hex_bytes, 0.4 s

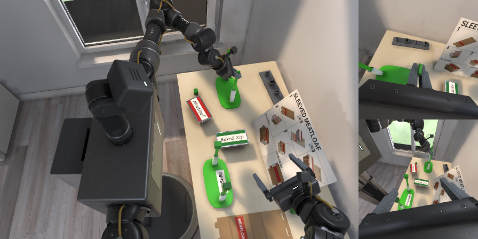R 237 719 234, -25 52 82, 88 -23 41, 110. L 224 932 765, 71 70 8, 12 0 -99, 6. Camera 1183, -6 87 49, 100 6 0

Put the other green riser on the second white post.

80080080080080080000074D7FF8B4800800800FFF
